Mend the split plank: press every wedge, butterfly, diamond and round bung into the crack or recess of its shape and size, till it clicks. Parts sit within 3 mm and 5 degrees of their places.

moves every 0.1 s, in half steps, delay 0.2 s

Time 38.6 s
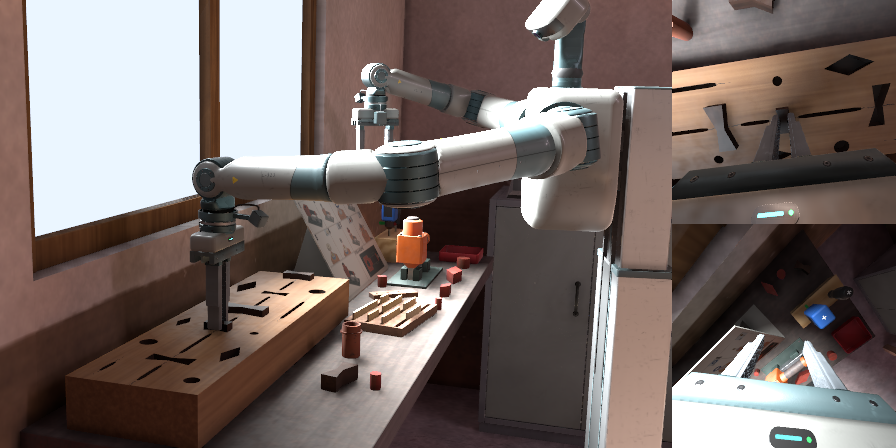C510 R529566852500600500592500539073e609521872 L452614610500600500471500404016e533539581

hold
L502516499
L503498498
L503494498
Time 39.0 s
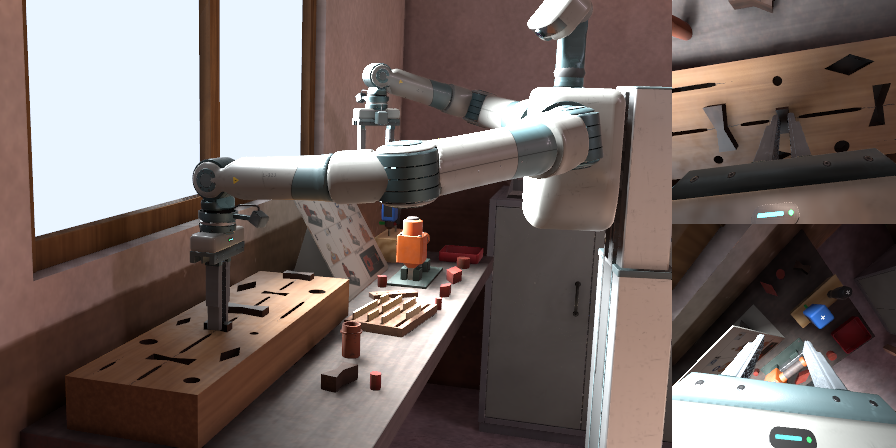C510 R530567852500600500592500539073e609521872 L452614610500600500471500404016e532540582

hold
hold
hold
hold
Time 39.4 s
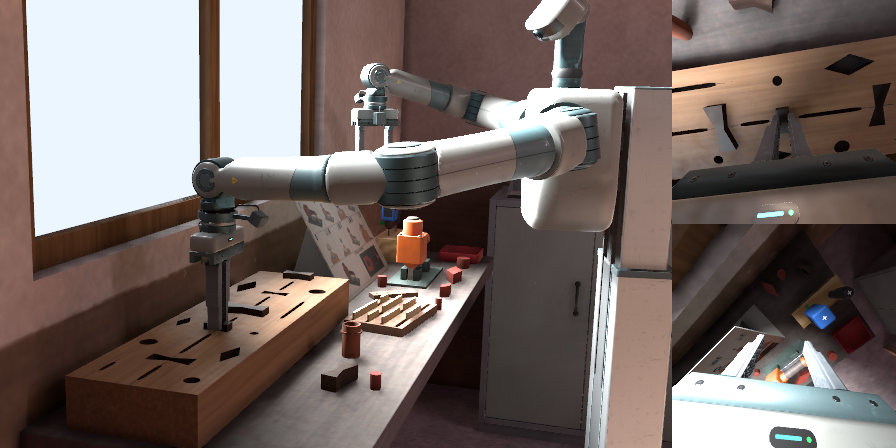C510 R529567852500600500592500539073e609521872 L452614610500600500471500404016e532540581

hold
L502492499500500500510
hold
hold
L503498500
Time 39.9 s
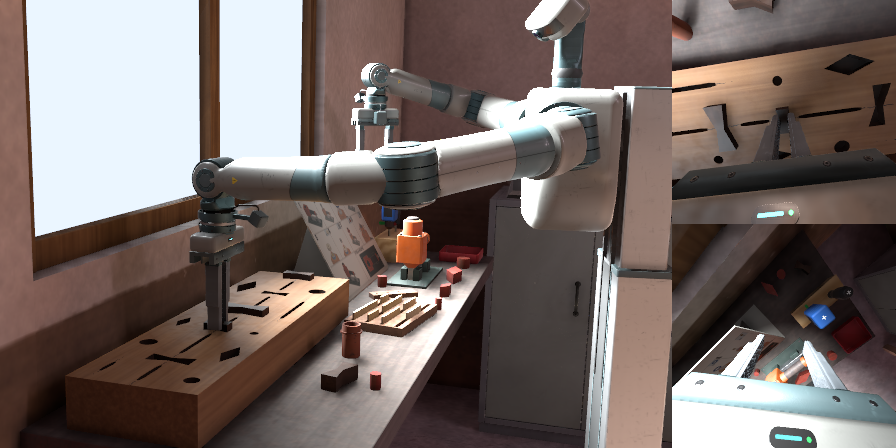C510 R529566852500600500592500539073e609521872 L452614610500600500471500404016e533540581

L503494500
L503482500
L504466502
L509452508
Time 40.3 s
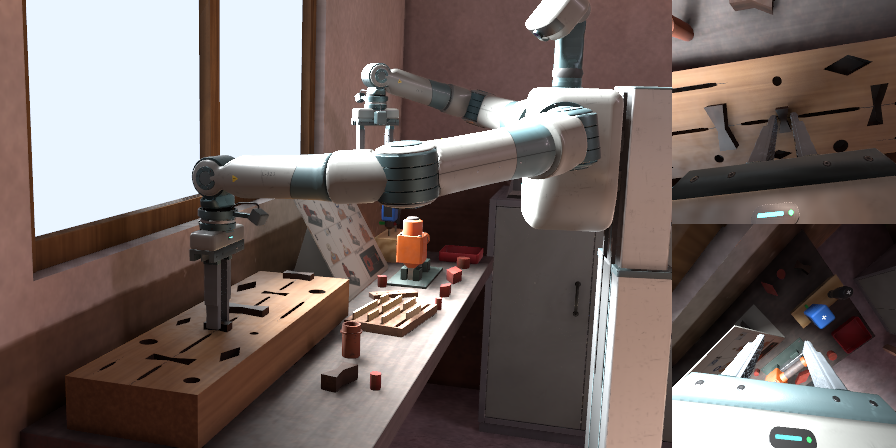C510 R529566852500600500592500539073e609521872 L452613610500600500471500404026e532539581

L523456525500496500513e504480495
L541468549500492500500e506484491
L559484573500488500500e512490486
L575494592502486499500
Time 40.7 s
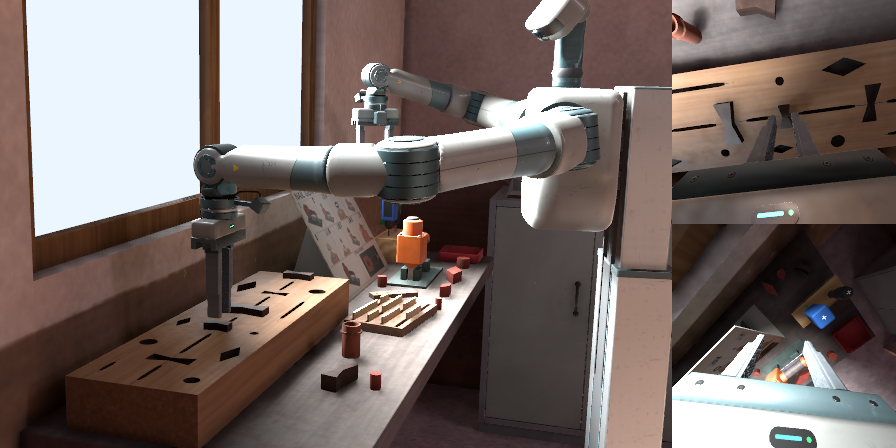C510 R529566852500600500592500539073e609521872 L453607611500600500472500404039e533537580

L584496605502484499500
L592498611502482499500
L594498615502482499500
L594498615502482499500
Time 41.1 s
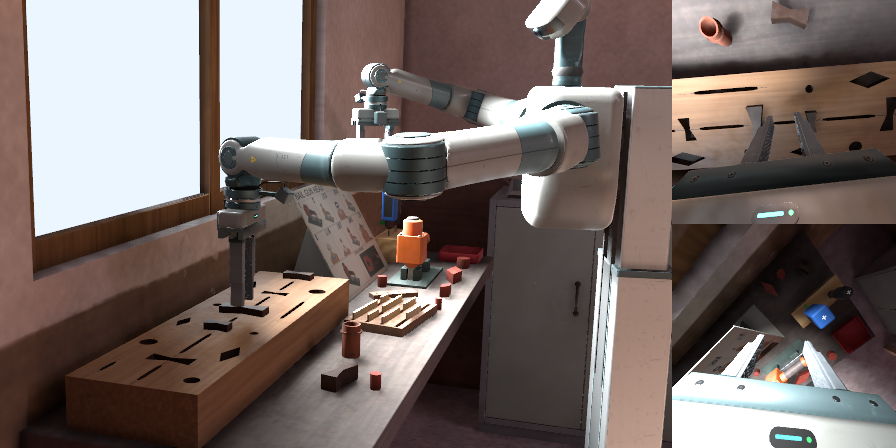C510 R529567852500600500592500539073e609520872 L463605624500600500478500402039e535536578

L592500616502482499500e483506520
L592500616502482499500e477504527
L592500616502482499500
L594498615502482499500
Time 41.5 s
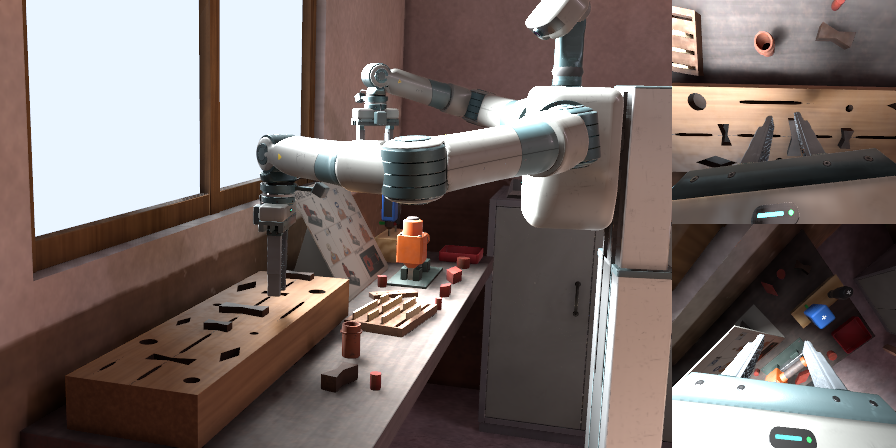C510 R529567852500600500592500539073e609520872 L478605642499600500488500401039e535537578

L593500613500482497500
L593500613500482497500
L593500613502482499500
L593498613502482499500e453510574
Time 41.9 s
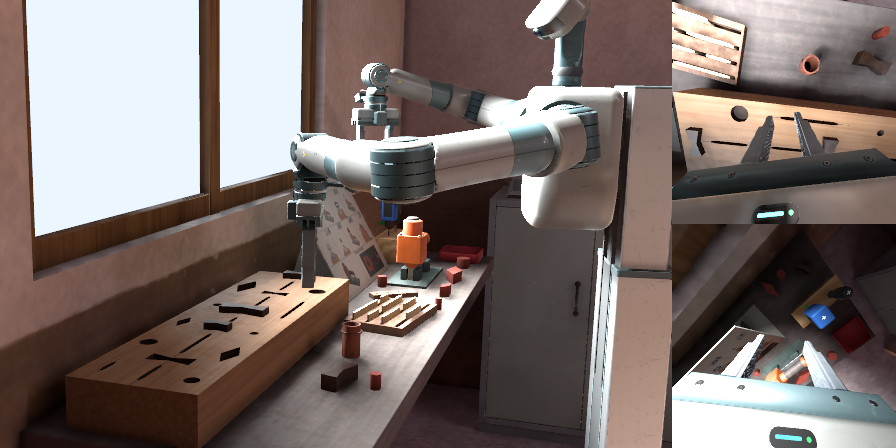C510 R529567852500600500592500539073e609520872 L492605660499600500498499400039e530538584

L593498613502482499500
L593498613502482499500
L593498613502482499500
L593498613502482499500
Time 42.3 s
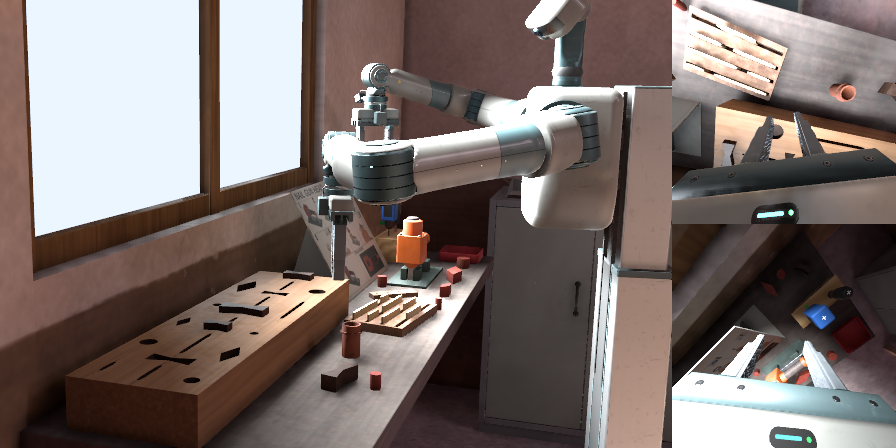C510 R529567852500600500592500539073e609520872 L507605678500600499508499400039e523540595

L592498611502482499500
L592498611502482499500
L592498611502482499500
L593498613502482499500
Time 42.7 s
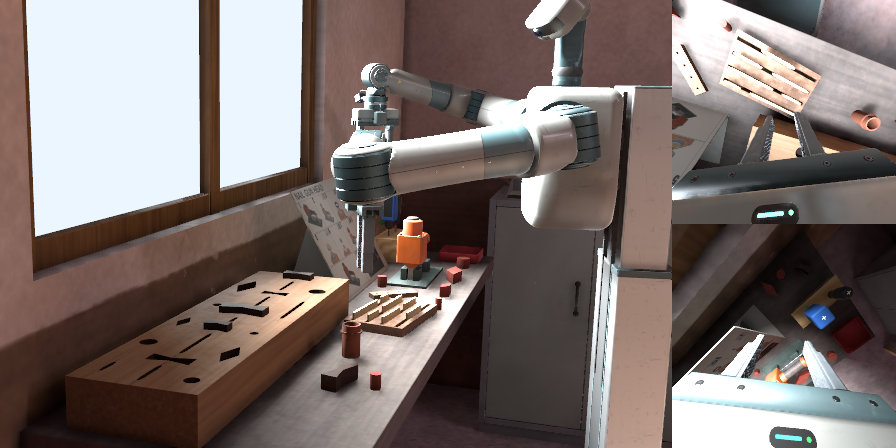C510 R529567852500600500592500539073e609520872 L521605697500600500518500402039e516543612

L593500613502482499500e478512645
L593500613502482499500
L592508611500482500500
L590520610500482500500
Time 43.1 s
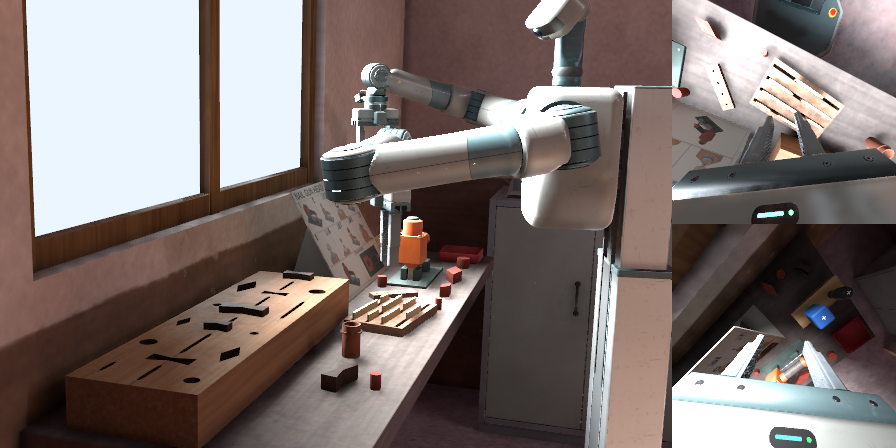C510 R529567852500600500592500539073e609520872 L536605715500600500528500404039e511546634

L588538607502482499500
L586554603502484499500
L583566600503484500500
L582570598503484500500
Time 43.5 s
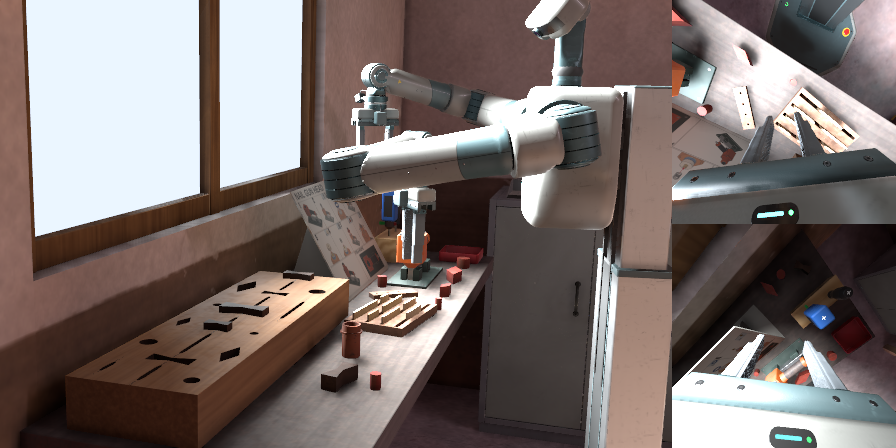C510 R529567852500600500592500539073e609520872 L550608733500600499538499407039e511549659

L581564597503484500500
L578552596503486500500
L568536582501488502500
L552520561501490502500
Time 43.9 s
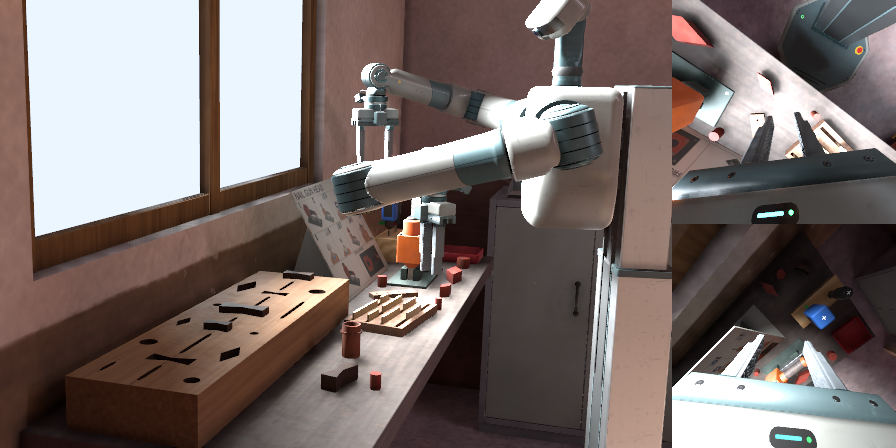C510 R529567852500600500592500539073e609520872 L563619749500600500546499411039e517559678

L532506536
hold
L506498505
L503498500502500499500
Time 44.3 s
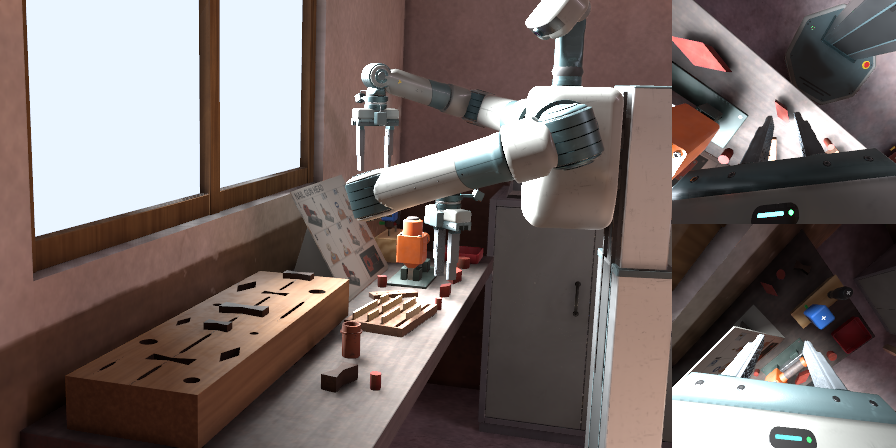C510 R529567852500600500592500539073e609520872 L573624760500600499551500414039e524563692

hold
hold
L500508497
L500518497
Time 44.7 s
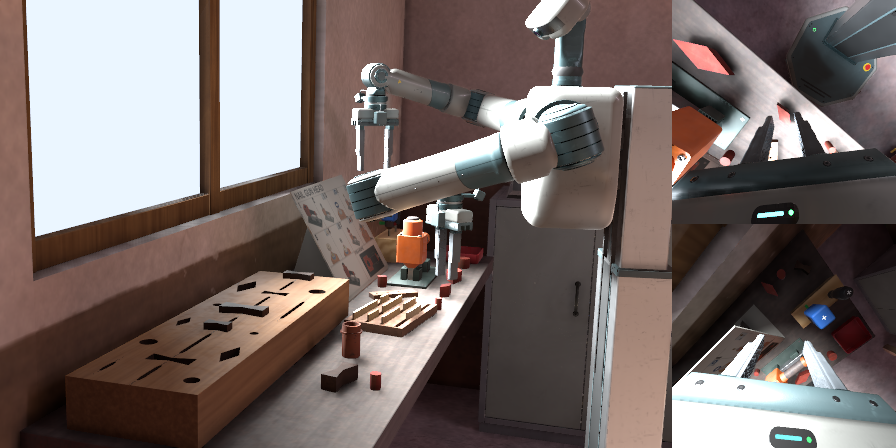C510 R529567852500600500592500539073e609520872 L573624761500600500552500414039e524564692

L500530497
L500534497e504516495
L500532497e502512496
L500524497
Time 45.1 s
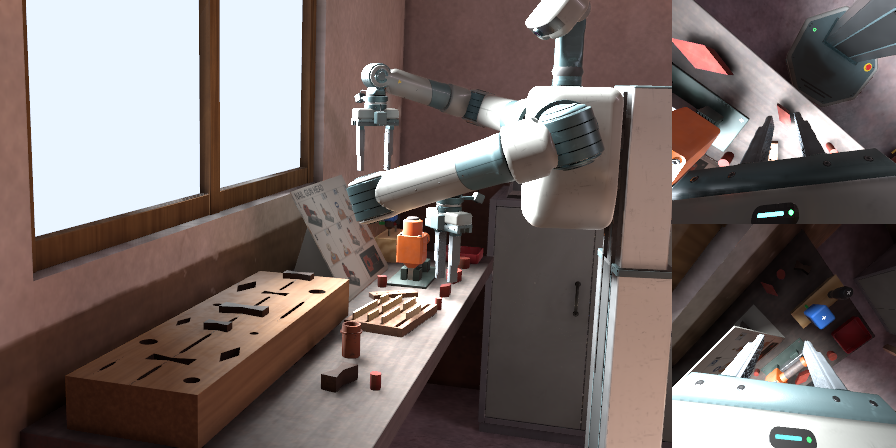C510 R529567852500600500592500539073e609520872 L573626761500600500552500414039e524565692

L502514499
hold
hold
L503500498500498500462
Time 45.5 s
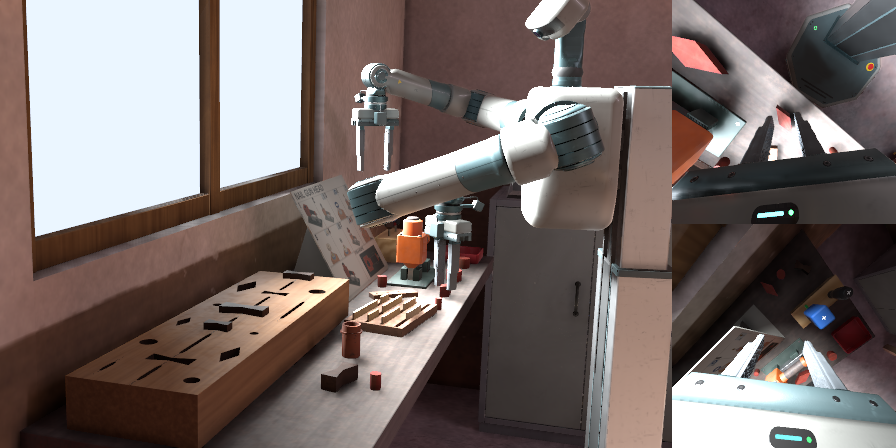C510 R529567852500600500592500539073e609520872 L573631761500600500552500414039e525567691

hold
hold
L500498497
L500496497
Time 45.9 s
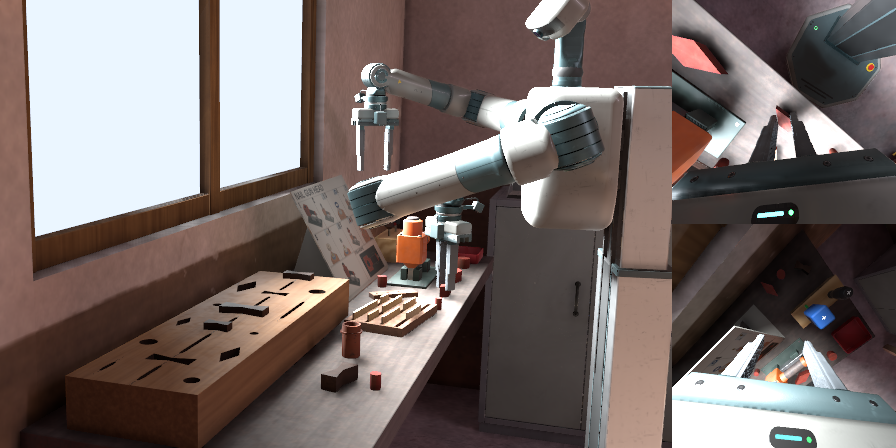C510 R529567852500600500592500539073e609520872 L573631761500600500552500415021e525567691

L500484497
L499464496
L487436485
L472410468
L452396448500496500500
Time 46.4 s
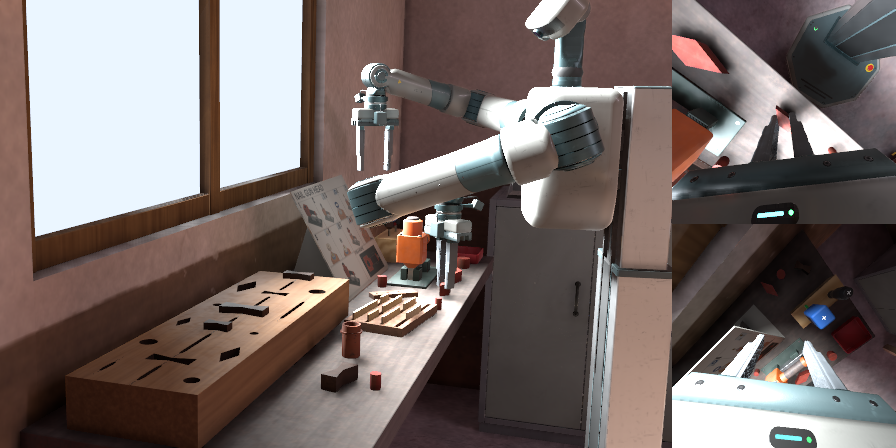C510 R529567852500600500592500539073e609520872 L573629761500600500552500415020e524566691

L436394430
L425400418500494500500
L418408412500494500500e450410398
L412428403498494501500e451406379
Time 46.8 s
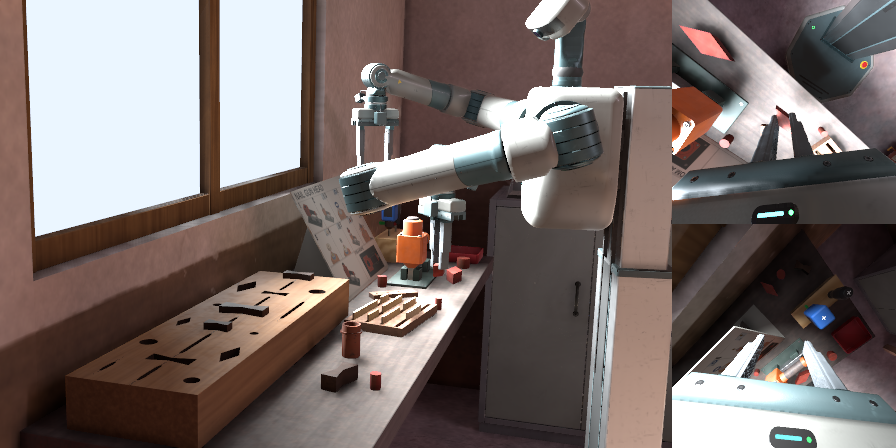C510 R529567852500600500592500539073e609520872 L567615755500600501553500415020e519558685

L405448398498492501500e461420370
L402472393497492500500e474454360
L400486390499492498500
L397494390500492500500
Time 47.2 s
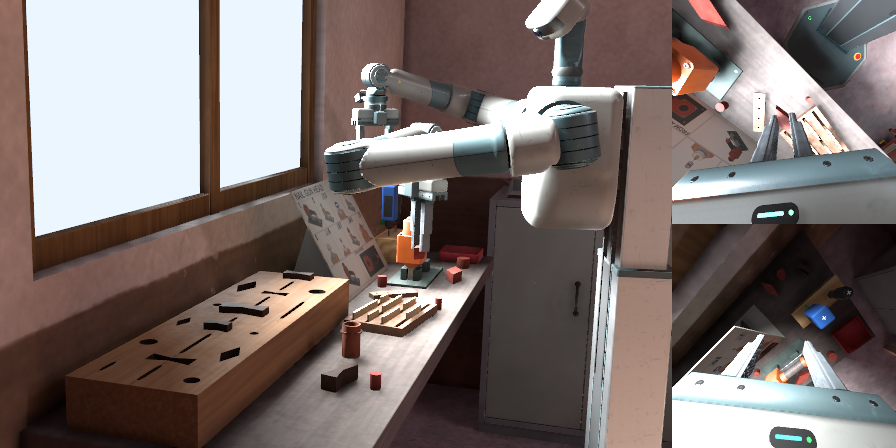C510 R529567852500600500592500539073e609520872 L552602740500600501556501417020e511545666

L398498389500492500500
L398498389498492501500
L398498389498492501500
L397498390498492501500
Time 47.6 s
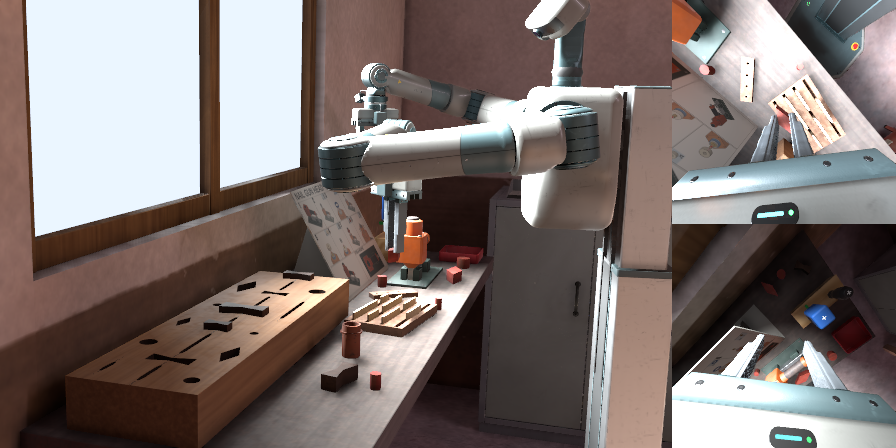C510 R529567852500600500592500539073e609520872 L536601723501600501560500420020e509542642

L397498390500492503500
L397498390500492503500
L397498390500492503500
L398500389500492500500
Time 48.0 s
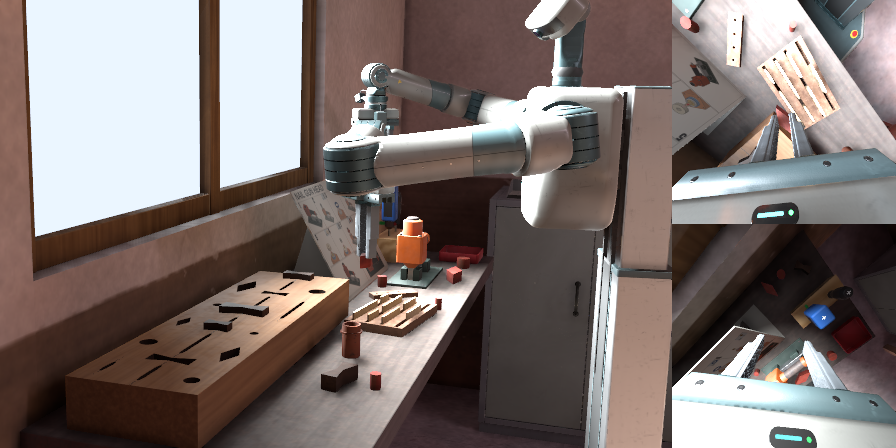C510 R529567852500600500592500539073e609520872 L519601706501600500563500423020e512541621

L398500389500492500500e534486418
L398500389500492500500
L397498390498492501500
L397498390500492503500
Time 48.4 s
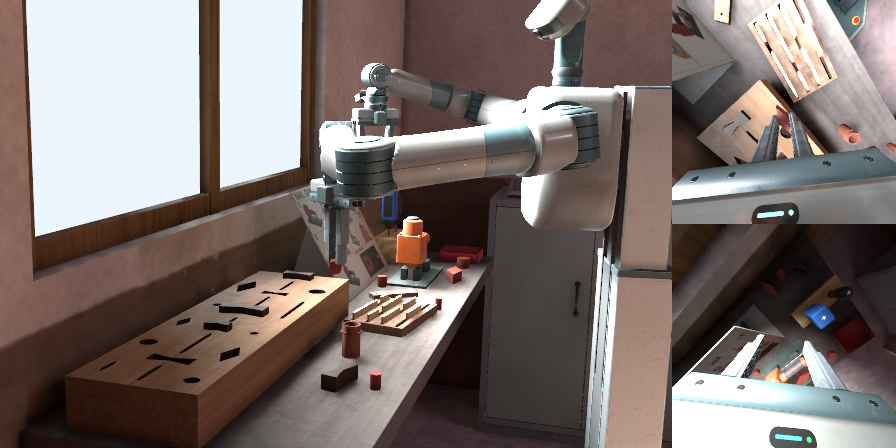C510 R529567852500600500592500539073e609520872 L502601689501600501567500425020e518540605

L397498390500494503500
L398498389500494503500
L398498389498492501500
L398498389498492501500
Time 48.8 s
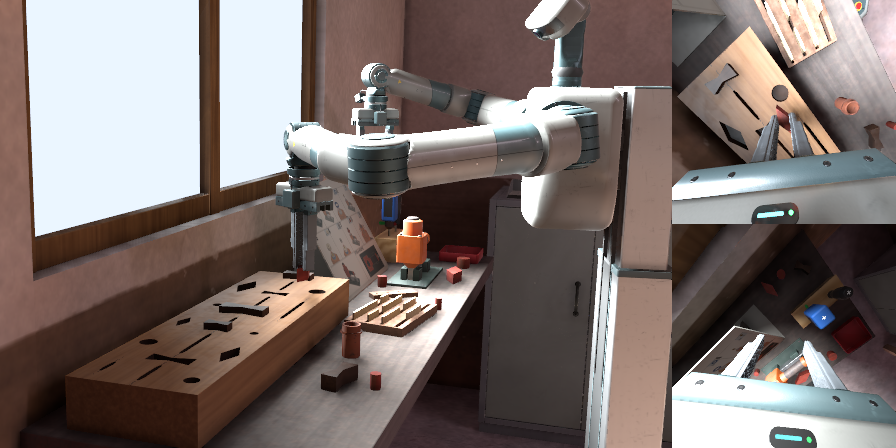C510 R529567852500600500592500539073e609521872 L485601672501600501570500428020e523538595

L397498390498492501500e506490491
L397498390500492503500e500486497
L397498390500492503500
L398498389500492503500
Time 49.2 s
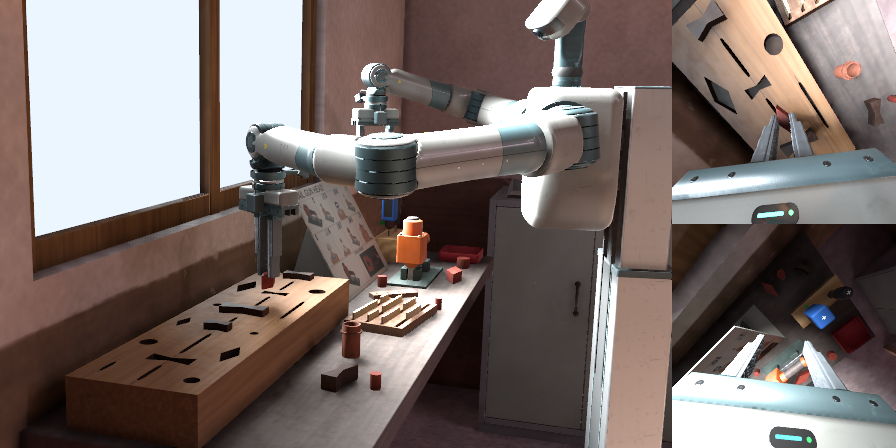C510 R529567852500600500592500539073e609520872 L468601655501600500573499431020e525537591

L397498390500492503500
L399502393498492501500
L404508399497492502500
L419522413
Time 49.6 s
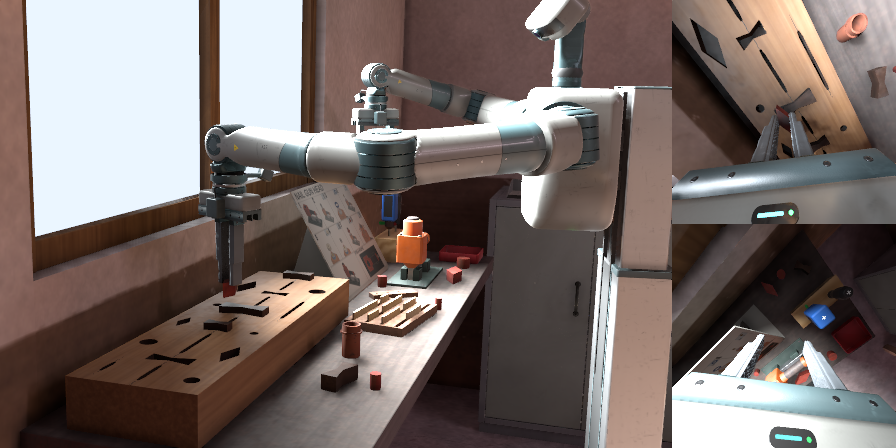C510 R529567852500600500592500539073e609521872 L451601637501600501576500434020e524535593

L439534433498496504500
L462538458
L482532479
L494520492
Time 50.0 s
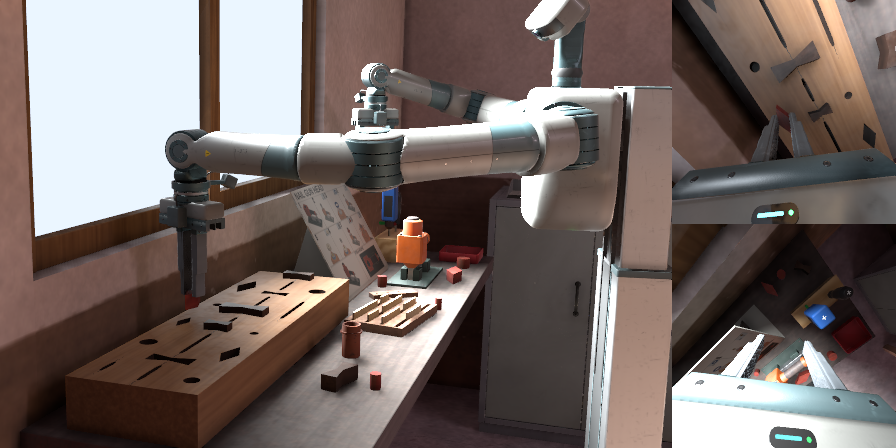C510 R529567852500600500592500539073e609521872 L437603623501600501578500437020e519536601

hold
hold
hold
hold
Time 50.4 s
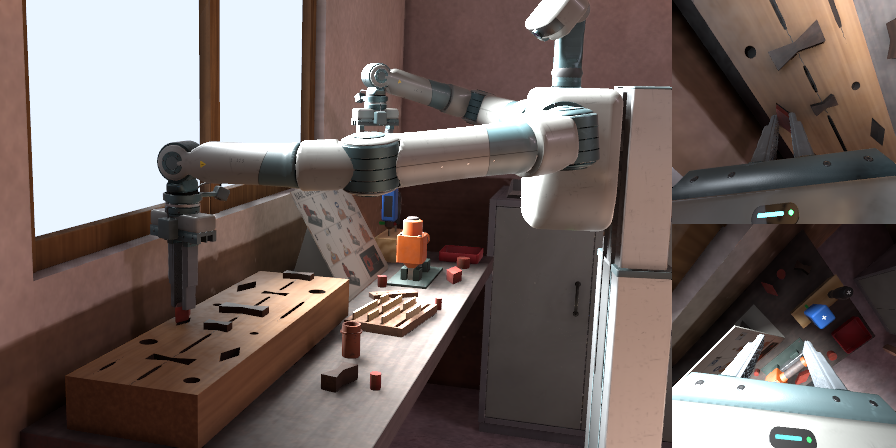C510 R529567852500600500592500539073e609521872 L434608620500600500578500438020e519538603

hold
hold
L504498502
hold
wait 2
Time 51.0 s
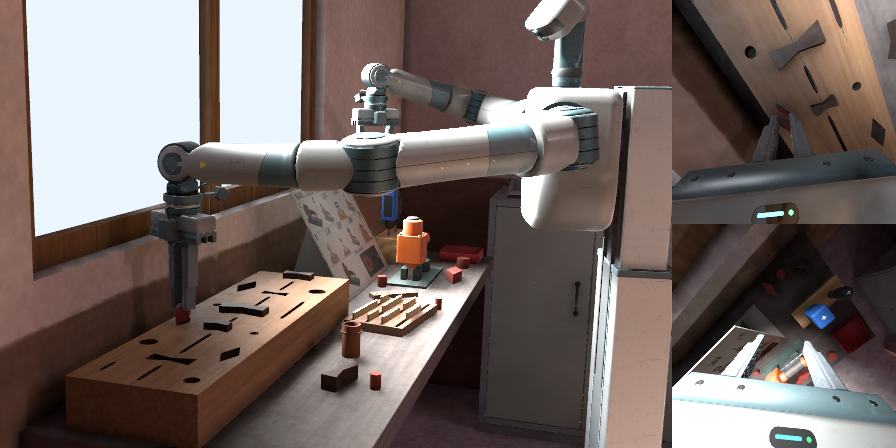C510 R529567852500600500592500539073e609521872 L434608621500600500578500438020e518538603

L503502498
L502506499
L502510499
L502514499
L502518499
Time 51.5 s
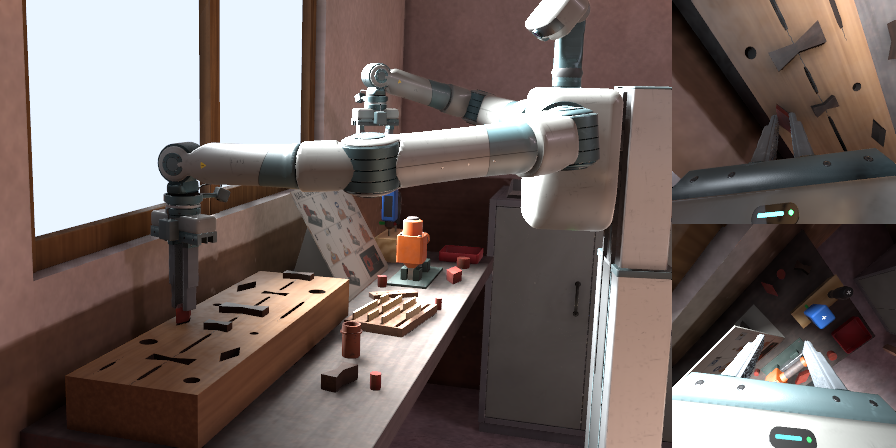C510 R529567852500600500592500539073e609521872 L434608621500600500578500438020e519538603

L502522499
L502528499500500500500
L502528499
L503530498
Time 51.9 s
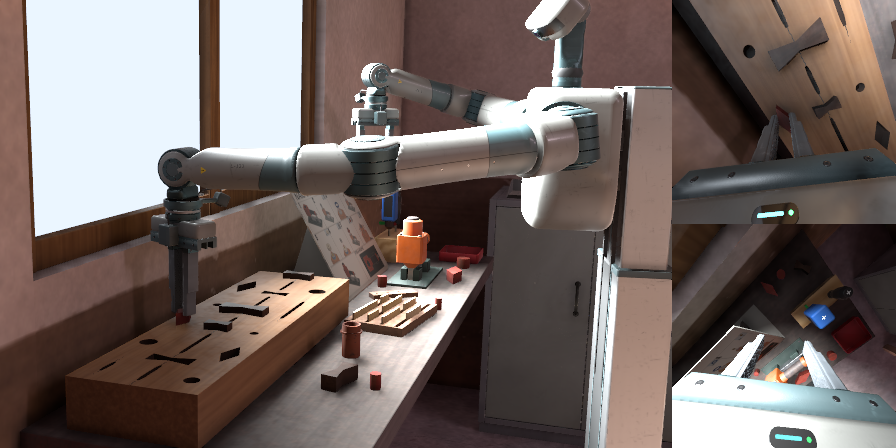C510 R529567852500600500592500539073e609521872 L434611621500600500578500438020e518540604

L503534498
L503538498499500498500
hold
L503522498
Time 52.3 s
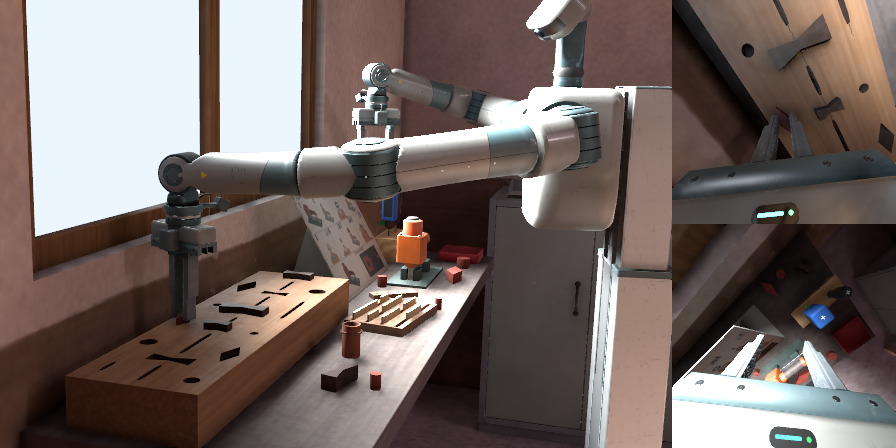C510 R530566852500600500592500539073e609521872 L434613621499600500578501438020e518541605

L503504498
L503500498
hold
L503498498
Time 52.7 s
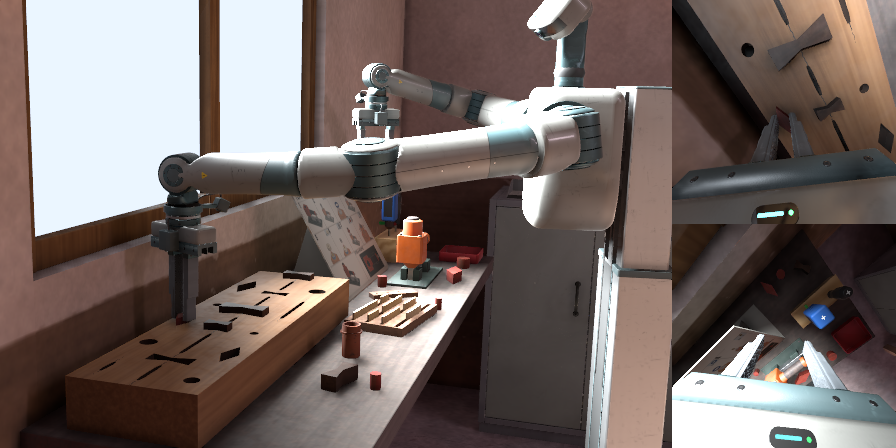C510 R529567852500600500592500539073e608521872 L434613621500600500578500438020e518541606

hold
hold
hold
L503494498
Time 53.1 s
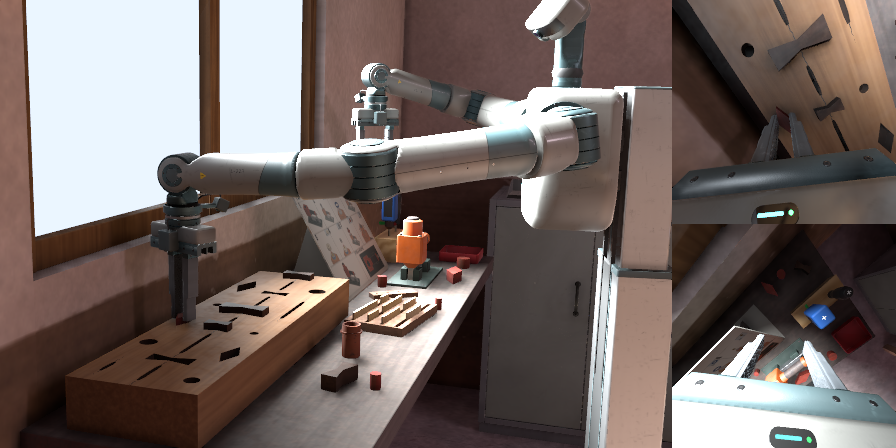C510 R529567852500600500592500539073e609521872 L434613621500600500578500438020e518541605

L503492498
hold
hold
L504498499500500500500
hold
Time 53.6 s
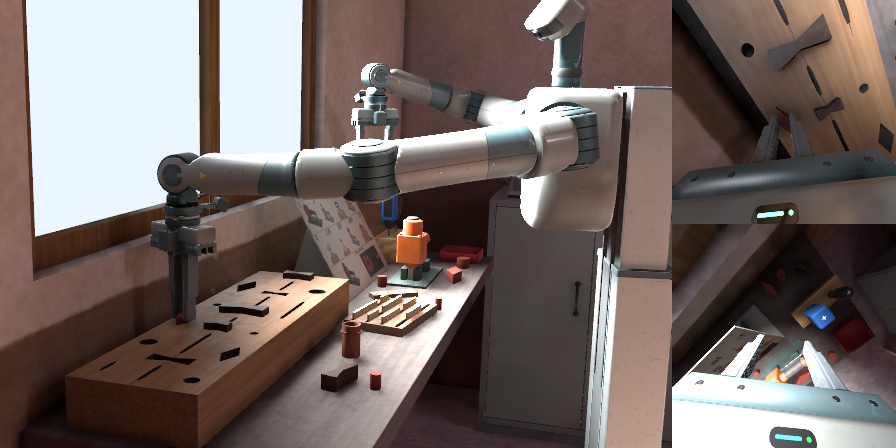C510 R529567852500600500592500539073e609521872 L434613621500600500578500438020e518541604

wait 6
R503498500 L503498498500500500510
R499498508
R497498522500502500500 L503496498
R489498550500506500500 L503482500
R485500578500508500500 L503462500
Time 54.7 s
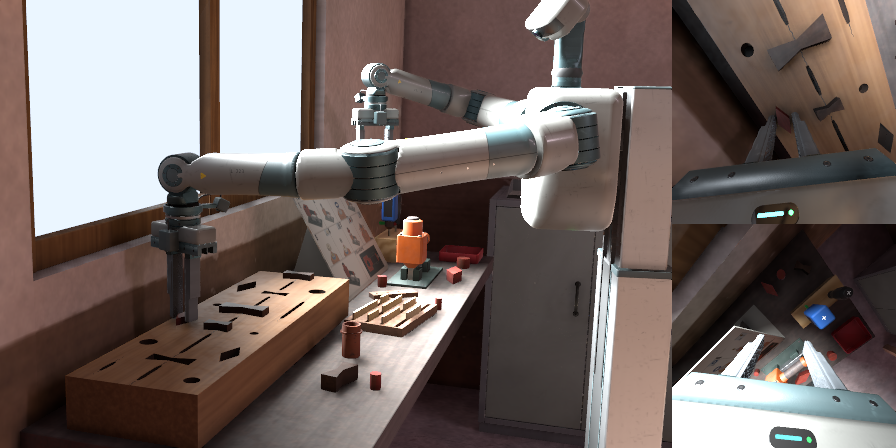C510 R529567852500600500592500539073e609521872 L434613621500600500578500438030e518541604

R480508604501510502500 L510434500500504500500
R478520618501512502500 L520410497500510500503
R477540621501512502500 L540394498502520499500
R479558620501512502500 L559386496502528499500
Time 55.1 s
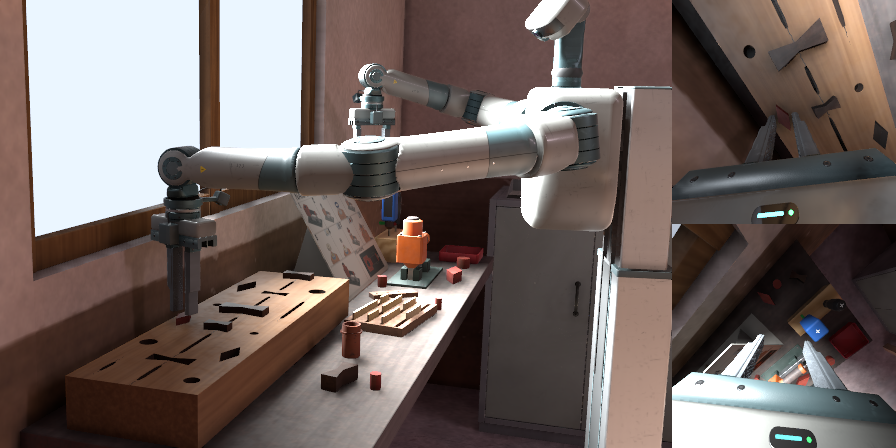C510 R527567863500600500594500535073e609521872 L435609621500600500578500438030e519539603

R478572615503512500500 L575386497502536499500e536450431
R480582611503512500500e467516492 L585386497500542500500
R480590604503510500500e460518490 L590386498502544499500
R483596595503510500500e459520488 L592388497500546497500
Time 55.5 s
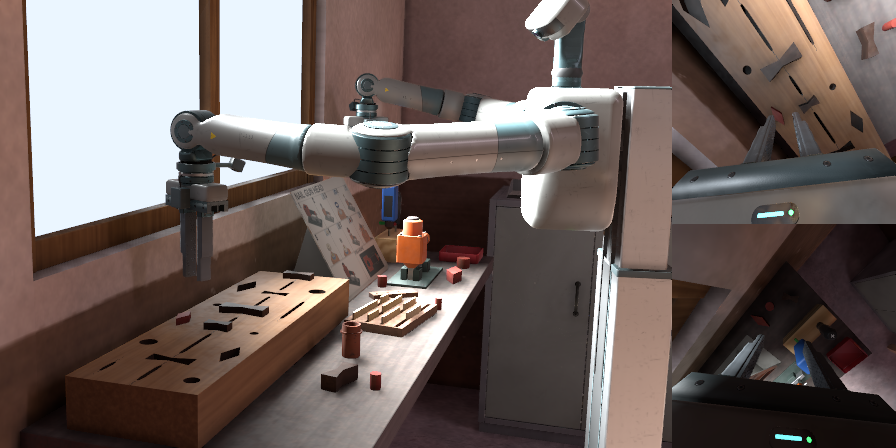C510 R523575882500600499596500529073e606523872 L442592620500600500569500428033e523532594

R486600569 L593400499500546497500
R490602544 L595416497500546497500
R497604522 L595444497502546499500
R500602507 L596468496502546499500
